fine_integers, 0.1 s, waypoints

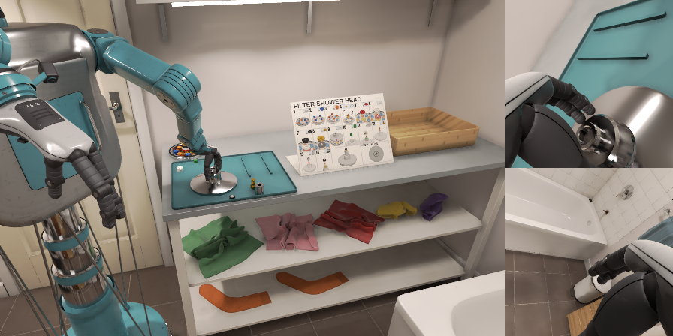R 524 -216 1229, 0 0 -100, 100 0 0, 96, tips 15 -12 123, 21 106 124, 4 106 125. L 217 477 857, 0 0 -100, 17 -99 0, 72, tips 15 -3 125, 24 -90 126, 6 -90 125. Base. Camera 898 -427 1465, -43 77 -47, 88 48 -3
52399,-21600,122864,-22202,-22202,-4,9600,1501,-1201,12308,2122,10562,12426,404,10631,12533,21682,47699,85702,31284,2608,57,7202,1481,-312,12459,2407,-9022,12554,649,-9006,12544,0,0,0

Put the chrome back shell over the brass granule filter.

52350,-21595,122819,-22213,-22218,4,9600,1500,-1198,12309,2123,10560,12426,403,10630,12534,21687,47695,85362,31264,2591,88,7209,1488,-286,12458,2406,-9043,12553,648,-9026,12546,-23,6,-9
